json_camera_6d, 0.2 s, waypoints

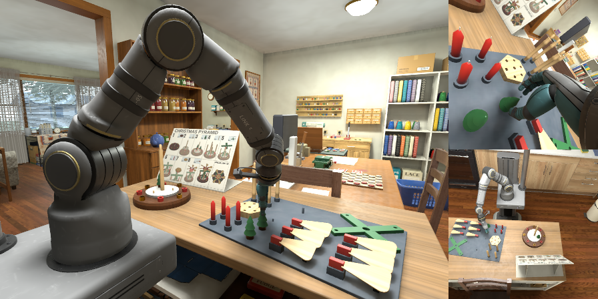R 113 170 673, 0 99 15, 18 -15 97, 40, tips 13 13 104, 20 66 106, 5 65 106. Base. Camera 1190, 0 -99 -16
{"arm": {"position": [0.113, 0.170, 0.673], "rotation": [-0.984, -0.026, 0.177, 0.178, -0.150, 0.972], "gripper": 0.040, "thumb": [0.013, 0.013, 0.104], "index": [0.020, 0.066, 0.106], "middle": [0.005, 0.065, 0.106]}, "base": [0.000, 0.000, 0.000]}

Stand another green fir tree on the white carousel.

{"arm": {"position": [0.113, 0.206, 0.678], "rotation": [-0.983, -0.028, 0.183, 0.185, -0.151, 0.971], "gripper": 0.040, "thumb": [0.013, 0.013, 0.104], "index": [0.020, 0.065, 0.106], "middle": [0.005, 0.064, 0.106]}, "base": [0.000, 0.000, 0.000]}
